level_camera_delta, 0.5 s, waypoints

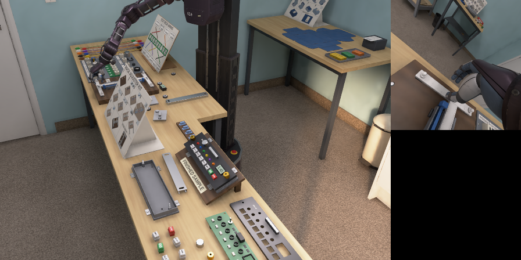R -553 855 1791, -2 100 3, -92 0 -38, 30, tips 12 18 105, 20 60 105, 6 60 106, -8 33 55, -18 33 50. Base. Camera 1707, 0 55 83, 100 0 0

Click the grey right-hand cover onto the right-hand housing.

R515480541498535499492t501502500i499498501m500499499r500500499l500500500 B500500500
